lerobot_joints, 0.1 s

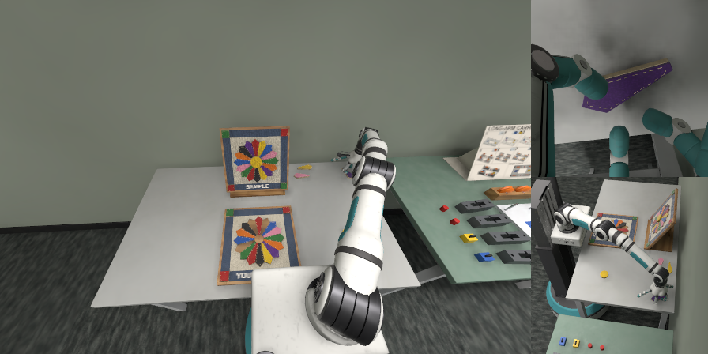R joints 29 72 39 0 69 35, 708 -357 30, -1 0 -100, 45 -89 -1, 41, tips 0 -28 133, 112 -36 129, 17 23 133, -17 23 132, -112 -36 129. Torso joints 654. Base. Camera 21 180 798, 66 -4 -75, -5 -100 0
{"j1.pos": 28.9, "j2.pos": 72.4, "j3.pos": 38.5, "j4.pos": 0.1, "j5.pos": 69.4, "j6.pos": 34.5, "grip.pos": 26, "thumb_x.pos": 0.0, "thumb_y.pos": -28.1, "thumb_z.pos": 132.6, "index_x.pos": 112.3, "index_y.pos": -36.3, "index_z.pos": 129.4, "middle_x.pos": 16.9, "middle_y.pos": 22.9, "middle_z.pos": 132.7, "ring_x.pos": -16.7, "ring_y.pos": 22.8, "ring_z.pos": 132.5, "little_x.pos": -112.4, "little_y.pos": -36.4, "little_z.pos": 129.1, "t1.pos": 653.9, "forward.pos": 0.0, "left.pos": 0.0, "turn_left.pos": 0.0}

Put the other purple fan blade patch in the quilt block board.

{"j1.pos": 28.9, "j2.pos": 73.2, "j3.pos": 39.3, "j4.pos": 0.2, "j5.pos": 67.5, "j6.pos": 34.0, "grip.pos": 25, "thumb_x.pos": 0.0, "thumb_y.pos": -26.1, "thumb_z.pos": 132.6, "index_x.pos": 112.4, "index_y.pos": -36.2, "index_z.pos": 129.3, "middle_x.pos": 16.5, "middle_y.pos": 22.6, "middle_z.pos": 132.6, "ring_x.pos": -15.7, "ring_y.pos": 21.8, "ring_z.pos": 132.5, "little_x.pos": -112.4, "little_y.pos": -36.5, "little_z.pos": 129.0, "t1.pos": 653.9, "forward.pos": -0.1, "left.pos": -0.2, "turn_left.pos": 0.0}
